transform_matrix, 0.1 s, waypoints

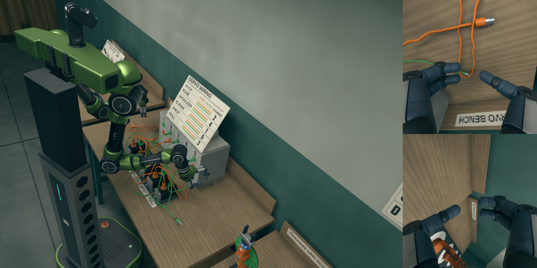R 319 -532 235, 66 -50 -57, 57 -17 81, 30, tips 0 -24 129, 12 22 130, -12 23 130. L 658 243 118, 2 -12 -99, 71 70 -7, 30, tips 0 24 130, 12 -23 130, -12 -23 131. Base. Camera -679 -1086 1359, 69 42 -59, 59 -80 11
right matrix: 0.499 0.567 0.655 0.319 0.849 -0.171 -0.499 -0.532 -0.171 0.806 -0.567 0.235; gripper: 0.030; thumb: 0.000 -0.024 0.129; index: 0.012 0.022 0.130; middle: -0.012 0.023 0.130
left matrix: -0.701 0.713 0.019 0.658 0.707 0.698 -0.116 0.243 -0.096 -0.068 -0.993 0.118; gripper: 0.030; thumb: 0.000 0.024 0.130; index: 0.012 -0.023 0.130; middle: -0.012 -0.023 0.131
base: 0.000 0.000 0.000

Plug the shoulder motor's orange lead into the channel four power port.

right matrix: 0.490 0.570 0.659 0.318 0.854 -0.165 -0.493 -0.533 -0.172 0.805 -0.568 0.235; gripper: 0.031; index: 0.012 0.023 0.130
left matrix: -0.658 0.752 0.038 0.663 0.751 0.659 -0.053 0.247 -0.064 -0.006 -0.998 0.111; index: 0.012 -0.022 0.130
base: -0.001 0.000 0.000
